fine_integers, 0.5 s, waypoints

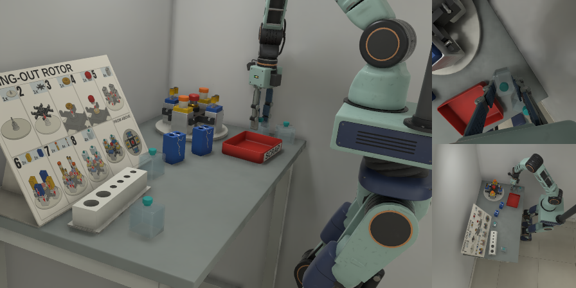R 376 -250 56, 0 0 -100, -36 -93 0, 43. Base. Camera -4 1139 468, 33 -88 -33, -92 -38 9
37577,-24977,5585,30876,-5690,-50,4291,0,0,0

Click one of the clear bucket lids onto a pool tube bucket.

51206,-25457,18627,31363,-2264,-14,3307,1,1,0
